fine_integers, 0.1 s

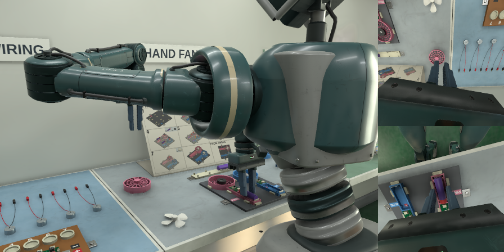R 256 6 37, -14 -3 -99, -27 96 1, 26. L 380 328 232, 1 0 -100, 0 100 0, 12. Base. Camera -487 440 417, 93 -30 -21, -31 -95 1
25591,617,3668,4054,-29746,197,2576,38007,32766,23204,26,31351,5,1158,0,0,0

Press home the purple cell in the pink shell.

25500,554,4809,4157,-30420,84,2576,37998,32772,23222,26,31346,2,1158,-11,12,3
